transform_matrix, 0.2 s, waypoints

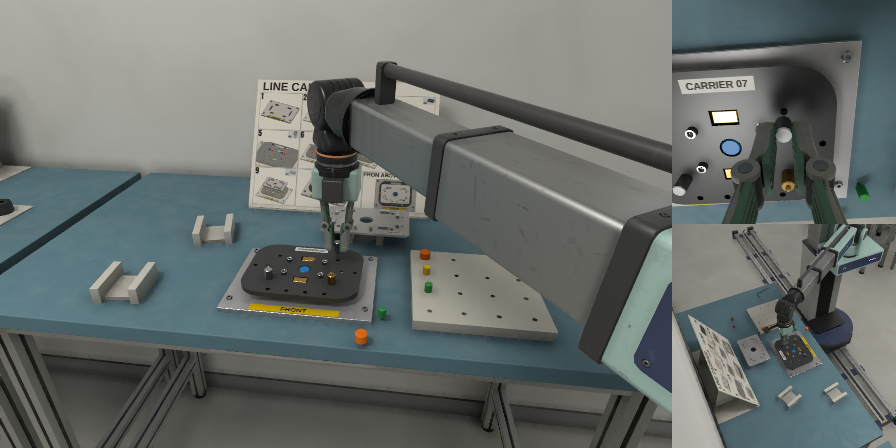R 469 -648 919, 0 0 -100, -100 3 0, 11. Base. Camera 385 -22 1279, 12 -88 -46, -99 -14 0
matrix: -0.031 -1.000 -0.001 0.469 -1.000 0.031 -0.001 -0.648 0.001 0.001 -1.000 0.919; gripper: 0.011
base: 0.000 0.000 0.000

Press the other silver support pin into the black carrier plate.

matrix: -0.031 -1.000 0.000 0.469 -1.000 0.031 -0.001 -0.648 0.001 0.000 -1.000 0.913; gripper: 0.000
